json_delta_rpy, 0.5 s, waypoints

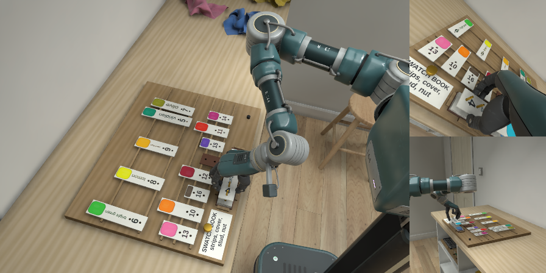R 406 16 65, 0 -3 -100, 100 -9 0, 35, tips 15 21 125, 24 71 125, 6 71 125, -10 43 56, -22 41 51. Base. Camera 442 506 815, 6 -65 -75, -98 -17 7

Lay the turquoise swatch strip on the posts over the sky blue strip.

{"arm": {"position": {"x": -0.1, "y": 0.2, "z": -13.6}, "rotation": {"roll": -0.3, "pitch": 0.1, "yaw": 0.3}, "grip": 0.22, "thumb": {"thumb_x": 1.3, "thumb_y": 18.5, "thumb_z": -4.1}, "index": {"index_x": -0.9, "index_y": -8.3, "index_z": -1.6}, "middle": {"middle_x": 0.5, "middle_y": -7.9, "middle_z": -2.1}, "ring": {"ring_x": -0.1, "ring_y": 0.2, "ring_z": -0.1}, "little": {"little_x": 0.3, "little_y": 0.0, "little_z": -0.1}}, "base": {"forward": -1.0, "left": 0.6, "turn_left": 0.0}}
